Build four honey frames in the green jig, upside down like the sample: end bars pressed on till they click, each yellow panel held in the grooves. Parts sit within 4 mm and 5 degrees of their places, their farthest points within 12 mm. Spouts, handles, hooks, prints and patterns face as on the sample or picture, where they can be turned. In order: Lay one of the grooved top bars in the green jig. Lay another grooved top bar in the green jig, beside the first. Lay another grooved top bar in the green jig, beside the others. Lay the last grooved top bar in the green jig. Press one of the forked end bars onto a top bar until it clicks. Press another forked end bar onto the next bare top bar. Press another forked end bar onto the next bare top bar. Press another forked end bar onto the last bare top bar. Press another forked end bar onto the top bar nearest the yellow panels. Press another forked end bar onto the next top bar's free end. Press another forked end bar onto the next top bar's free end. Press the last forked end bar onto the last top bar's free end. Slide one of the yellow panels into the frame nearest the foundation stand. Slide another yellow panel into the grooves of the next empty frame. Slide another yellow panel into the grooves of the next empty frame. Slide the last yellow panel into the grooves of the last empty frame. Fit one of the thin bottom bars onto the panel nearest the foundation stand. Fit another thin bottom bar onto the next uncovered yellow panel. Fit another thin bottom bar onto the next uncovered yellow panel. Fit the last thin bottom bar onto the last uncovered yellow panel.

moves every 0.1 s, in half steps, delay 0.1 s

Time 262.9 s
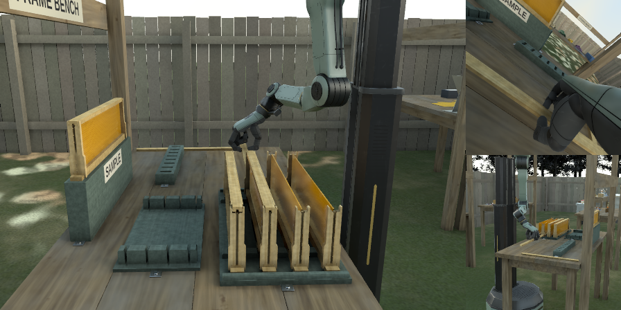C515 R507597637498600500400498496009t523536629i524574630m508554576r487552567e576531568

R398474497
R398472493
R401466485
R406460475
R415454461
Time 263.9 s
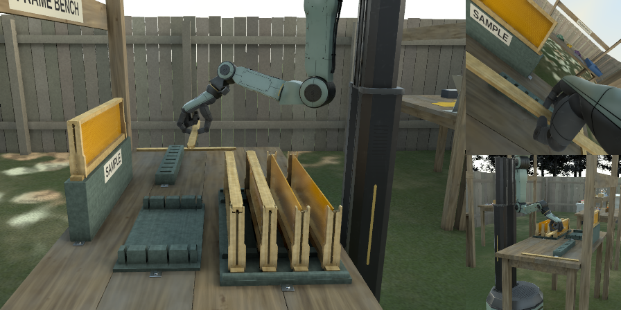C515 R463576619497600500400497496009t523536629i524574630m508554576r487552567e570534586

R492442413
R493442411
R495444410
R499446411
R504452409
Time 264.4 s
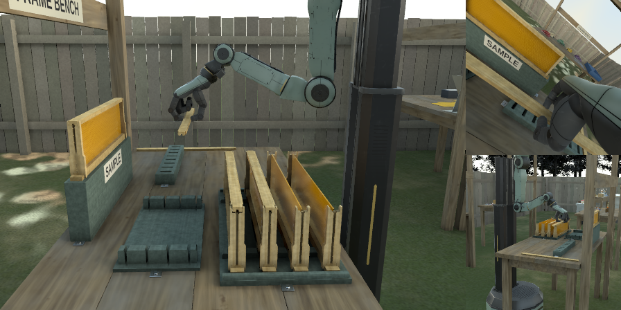C515 R460560595496600501400496497009t523536629i524574630m508554576r487552567e572534587

R512458407
R523464407498498499500
R534472408
R541482411
R547492416
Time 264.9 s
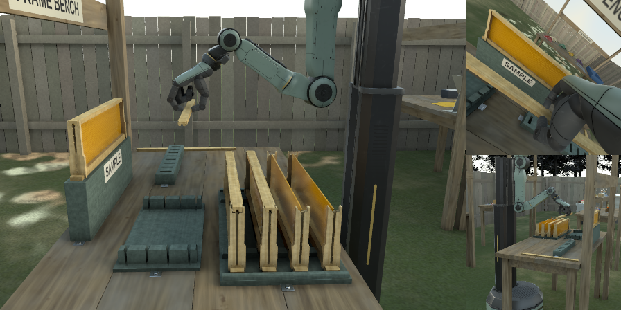C515 R465549569496600501400496496009t523536629i524574630m508554576r487552567e571534589

R553500423
R558506427
R560512431
R561514434
R560514435
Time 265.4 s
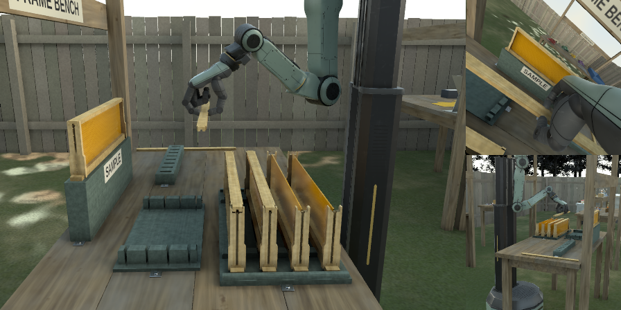C515 R482549545496600501400496496009t523536629i524574630m508554576r487552567e576533596

R561514434
R561514434
R561516434
R564516433
R565516431
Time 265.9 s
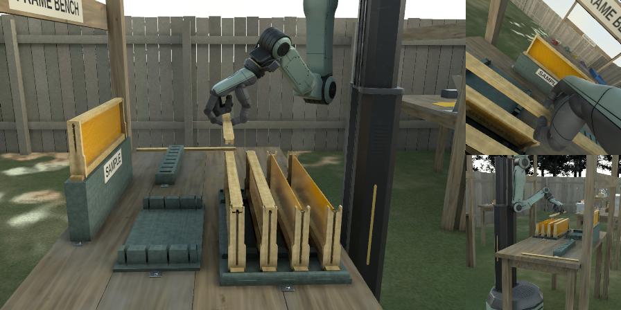C515 R497552528495600500400495496009t523536629i524574630m508554576r487552567e573533599

R566516427
R570516424
R573518423
R571518422
R568522423
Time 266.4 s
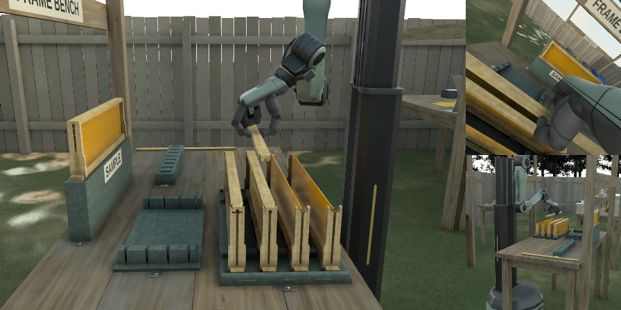C515 R516557508495600500400495496009t523536629i524574630m508554576r487552567e566534591

R563530430
R548548449
R528558469
R513548486
R504530495
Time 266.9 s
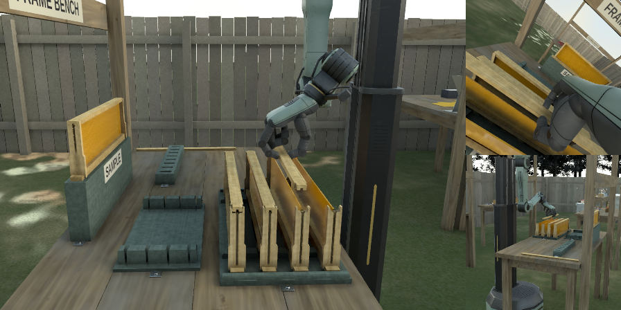C515 R532569492496600500400496496009t523536629i524574630m508554576r487552567e566533581

R500514500
hold
hold
R499502502
R497508501
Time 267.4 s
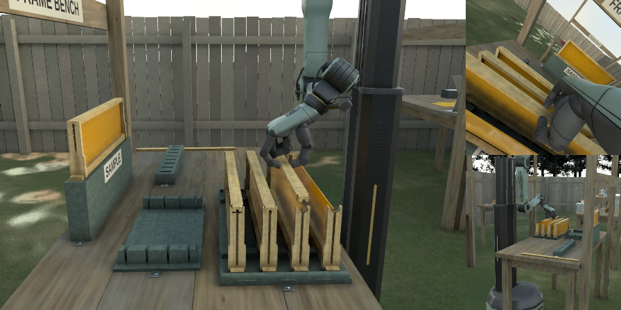C515 R532572491496600500400496496009t523536629i524574630m508554576r487552567e566533581

R498516499
R498520499498500499500
R498518499
R500510500
hold
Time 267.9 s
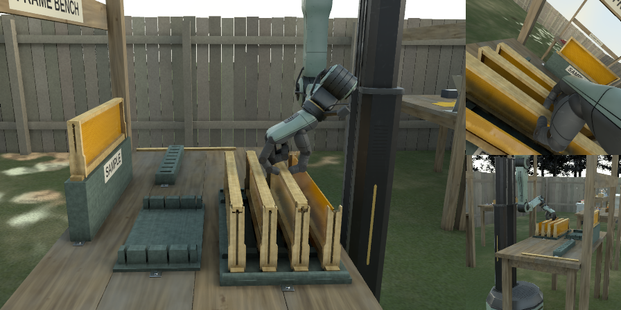C515 R531576491497600499400497496009t523536629i524574630m508554576r487552567e566534582

hold
R500506500t501513495i502487494r500499501
R500510500t502521490i504480489m500500501r500499502
R499516502t503527485i505475484r500500501
R499520502i505474484
R500520500t503528485m500500499
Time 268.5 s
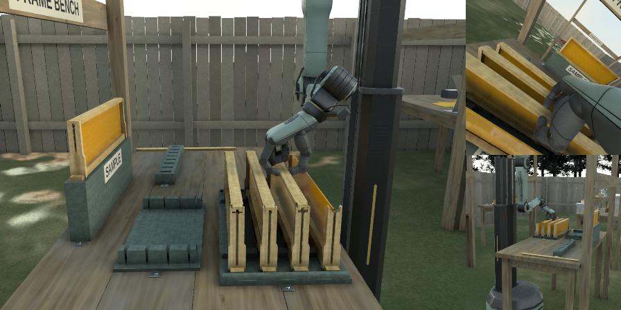C515 R531577491497600499400497496009t523536628i525574630m508554577r487551568e566534582

R500518500r500500499
R500518500
hold
hold
R500512500t501515494i502485493
R500506500t501500500i500499500
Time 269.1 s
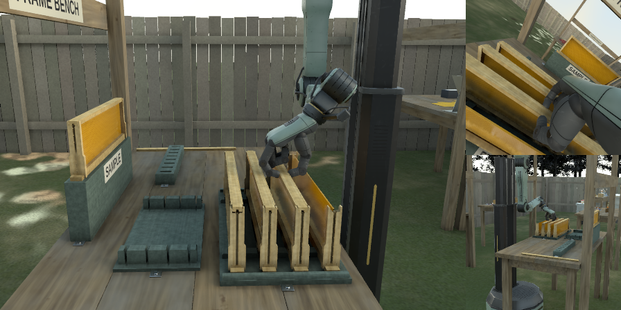C515 R531578491496600498400496496009t523537628i525574630m508554576r487552567e566534583

R500504500t500499500i500501500
hold
Rt500499500
Rt500498500i500501500
Rt500496501i500503500
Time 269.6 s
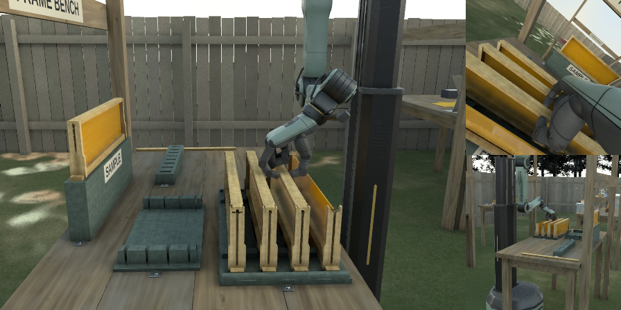C515 R532578491497600499400497496011t524535628i525576631m508554576r487552567e566534583

Rt500496500i500503500
R498498499t499499500i499503500m500499503r500499503
R500488500t499497500i498505500m500499507r500499506
R499474502t499495500i498507500m500500507r500499506
R495458506t500496500m500500507r500499507
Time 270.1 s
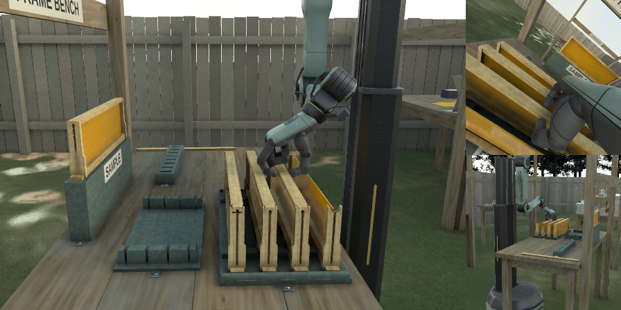C515 R531576491497600499400497496019t523530629i524582631m508553581r487550572e566534583

R486448516500504500500m500500506r500499506
R473460536502510501500m500499505r500498505
R459482556502514501500
R449494567500516500500t499500500
R444498573500518500500m500500501
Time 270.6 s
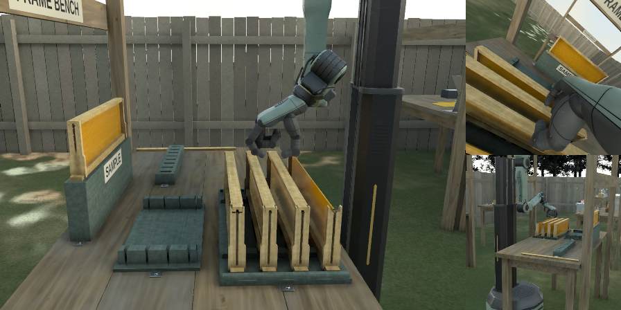C515 R523567503497600499400497505023t523527629i523586631m508552589r487548580e566534588

R443500575501518503500
R444502573501518503500
R444502573502518501500
R444500573502520501500
R444500573501520503500
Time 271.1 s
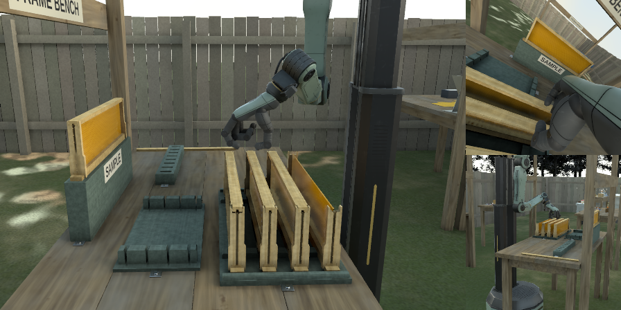C515 R507567524497600500403497523023t522527629i523586631m508552590r487548580e570533598

R443500575501518503500
R443500575501518503500
R444500573502518501500
R444502573502518501500
R444502573501520503500
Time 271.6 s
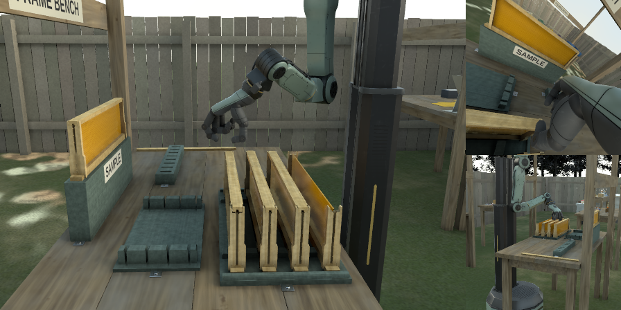C515 R493567543498600500407498538023t522527629i523586631m508552590r487548580e575532601

R442500573501520503500
R443500575501518503500
R445504576502518501500
R447506577504520502500
R451506579503520503500
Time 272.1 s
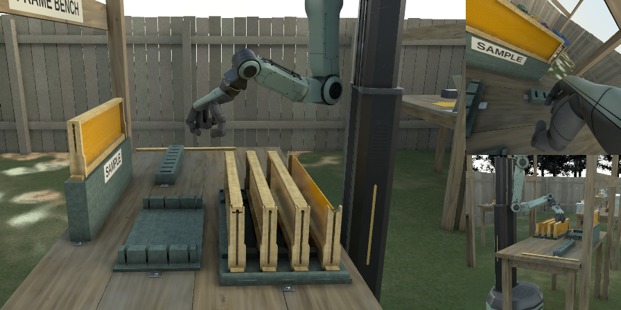C515 R478567564498600500416498554023t522527629i523586631m508552590r487548580e578533596

R454508580501518503500
R460512583502518501500
R462514584502520501500
R464516583502520501500
R468520584504518502500
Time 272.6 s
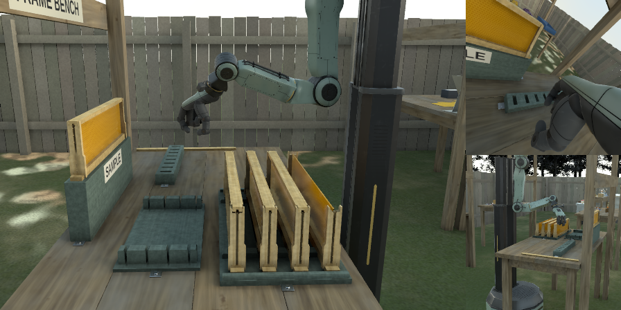C515 R467570587498600501427498568023t522527629i523586631m508552590r487548580e575533591

R473522587504518502500
R477524588502518501500
R481526588502518501500
R484528587502518501500
R486530588502518501500
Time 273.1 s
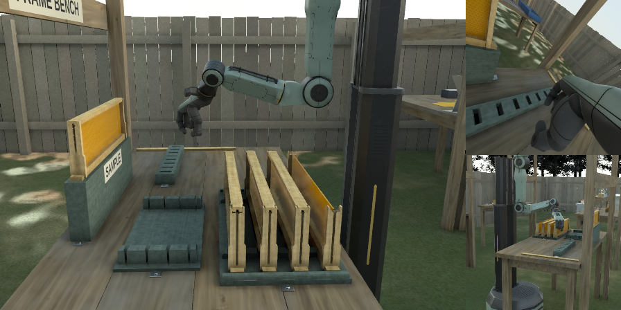C515 R461577611499600501440498580023t522527629i523586631m508552590r487548580e569534588

R488530589504518502500
R488530589504518502500
R488530589502518501500
R488530589502518501500
R488532589502518501500
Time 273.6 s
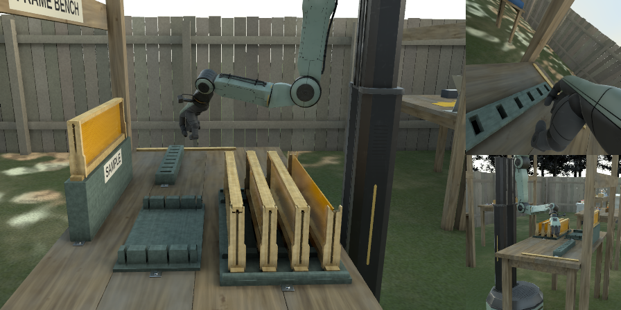C515 R458585636499600502454498589023t522527629i523586631m508552590r487548580e561534589

R488530589502518501500
R488530589502518501500
R488530589502518501500
R488530589503518499500
R488530589503518499500
